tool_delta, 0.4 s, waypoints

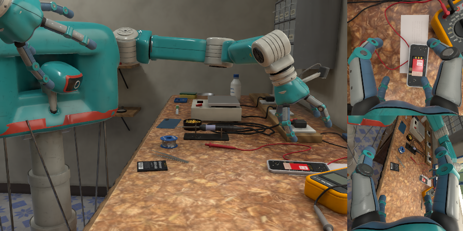R -210 4 592, 39 50 77, 91 -7 -41, 126, tips 0 -73 123, 72 0 123, 0 72 123, -72 0 123. L 329 199 771, 46 89 1, 55 -28 -79, 103, tips 0 58 123, 58 0 123, 0 -58 123, -59 0 123. Camera 308, 0 22 98, 100 1 0

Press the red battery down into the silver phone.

done
